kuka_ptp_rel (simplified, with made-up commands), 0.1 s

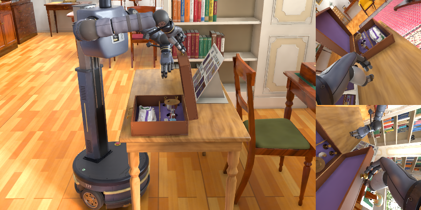R joints 103 47 -93 81 136 -64 -104, 609 -150 372, 52 29 -80, -49 87 0, 10, tips 16 33 124, 24 63 126, 5 52 125, -10 43 56, -22 42 51. L joints 34 49 -51 134 54 -70 10, 377 96 142, 0 0 -100, -53 85 0, 16, tips 15 -32 124, 24 -62 125, 6 -62 125, -10 -40 66, -21 -39 59. Torso joints 700. Base. Camera 1265 -1569 742, -45 80 -39, 88 48 -2

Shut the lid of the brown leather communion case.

R: PTP_REL {A1 -0.22, A2 1.78, A3 0.31, A4 2.30, A5 -0.41, A6 0.82, A7 0.10}
R: GRIP(0.0)
R: SET_index({index_x -0.4, index_y -0.9, index_z -0.9})
R: SET_middle({middle_x -0.4, middle_y 0.9, middle_z 0.8})
